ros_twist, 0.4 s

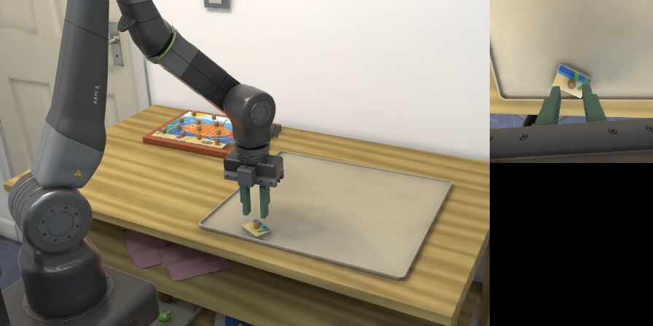R 382 -223 57, 1 1 -100, 13 -99 -1, 28. Base. Camera -525 -791 683, 76 49 -44, 52 -85 -5

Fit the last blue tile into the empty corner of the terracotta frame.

twist: {linear: {x: 0.000, y: 0.000, z: -0.008}, angular: {x: 0.00, y: 0.00, z: 0.00}}
gripper: {position: 0.028}
cmd_vel: {linear: {x: 0.000, y: 0.000}, angular: {z: 0.000}}
